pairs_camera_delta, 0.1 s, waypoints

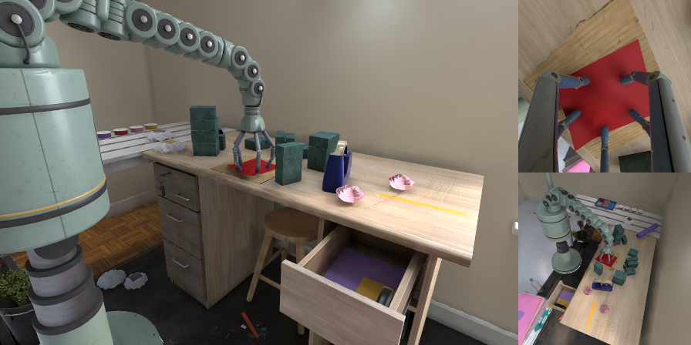R -26 -27 1090, -1 94 34, 81 20 -55, 100, tips 0 -56 191, 54 -18 191, 33 45 191, -33 45 191, -53 -17 192. Camera 523, 0 -94 -34

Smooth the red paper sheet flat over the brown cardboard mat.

position x=+4 y=+0 z=+6 rotation rx=+0.0 ry=-4.9 rz=-1.8 grip=+1 thumb thumb_x=+0 thumb_y=+0 thumb_z=+0 index index_x=+2 index_y=+0 index_z=+0 middle middle_x=+1 middle_y=+0 middle_z=+0 ring ring_x=-1 ring_y=+0 ring_z=+0 little little_x=+0 little_y=+0 little_z=+0
